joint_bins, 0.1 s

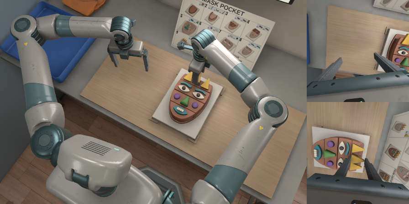R joints 85 13 -85 83 -95 93 -21, 647 1 131, 0 0 -100, 100 1 0, 53. L joints 98 53 -95 118 95 -89 -96, 528 271 181, 0 0 -100, 32 -95 0, 128. Torso joints 691. Base. Camera 66 -211 1264, 30 26 -92, 51 -86 -8

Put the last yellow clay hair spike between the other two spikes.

128 128 128 128 128 128 128 94 128 128 128 127 128 128 128 255 128 128 128 128
